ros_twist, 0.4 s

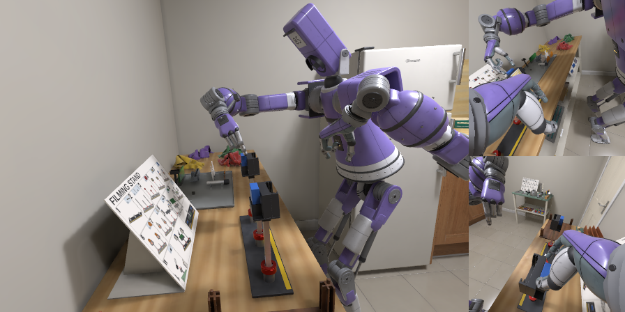R 500 112 1084, -41 9 -91, 21 98 0, 31, tips 15 15 124, 15 78 125, 6 44 68, -10 41 60. L 260 290 1071, -22 -13 -97, -50 87 0, 29, tips 15 -16 124, 15 -78 125, 7 -43 74, -10 -40 66. Base. Camera 738 925 1283, -24 -94 -25, -96 26 -6

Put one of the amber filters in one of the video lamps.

right_twist: {linear: {x: 0.000, y: 0.000, z: 0.007}, angular: {x: 0.00, y: 0.00, z: 0.00}}
right_gripper: {position: 0.031}
right_thumb: {thumb_x: 0.000, thumb_y: 0.000, thumb_z: 0.000}
right_index: {index_x: 0.000, index_y: 0.000, index_z: 0.000}
right_middle: {middle_x: 0.000, middle_y: -0.003, middle_z: 0.009}
right_ring: {ring_x: 0.000, ring_y: -0.001, ring_z: 0.010}
left_twist: {linear: {x: 0.000, y: 0.000, z: 0.000}, angular: {x: 0.00, y: 0.00, z: 0.00}}
left_gripper: {position: 0.029}
left_thumb: {thumb_x: 0.000, thumb_y: 0.000, thumb_z: 0.000}
left_index: {index_x: 0.000, index_y: 0.000, index_z: 0.000}
left_middle: {middle_x: 0.000, middle_y: 0.000, middle_z: 0.000}
left_ring: {ring_x: 0.000, ring_y: 0.000, ring_z: 0.000}
cmd_vel: {linear: {x: 0.000, y: 0.000}, angular: {z: 0.000}}
